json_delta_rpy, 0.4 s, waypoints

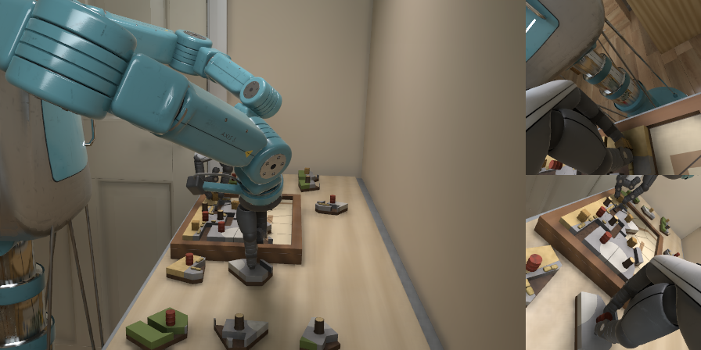R 450 -151 44, 0 0 -100, 13 99 0, 1, tips 15 36 125, 16 60 126, 6 44 74. L 377 146 65, 4 -1 -100, 95 32 3, 2, tips 15 -33 124, 16 -57 125, 7 -44 69. Base. Camera 421 -944 377, 5 97 -24, 100 -5 2

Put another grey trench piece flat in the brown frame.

{"right": {"position": {"x": -0.5, "y": -0.4, "z": -1.2}, "rotation": {"roll": -0.1, "pitch": 0.0, "yaw": 0.0}, "grip": 0.00, "thumb": {"thumb_x": 0.3, "thumb_y": 4.2, "thumb_z": -1.8}, "index": {"index_x": 0.2, "index_y": -4.0, "index_z": -0.9}, "middle": {"middle_x": 0.0, "middle_y": 0.0, "middle_z": -2.5}}, "left": {"position": {"x": -3.7, "y": -6.2, "z": -0.9}, "rotation": {"roll": -0.1, "pitch": -0.1, "yaw": 0.1}, "grip": 0.00, "thumb": {"thumb_x": 0.3, "thumb_y": -4.1, "thumb_z": -0.9}, "index": {"index_x": 0.1, "index_y": 4.0, "index_z": -1.3}, "middle": {"middle_x": 0.0, "middle_y": 0.1, "middle_z": -0.2}}}
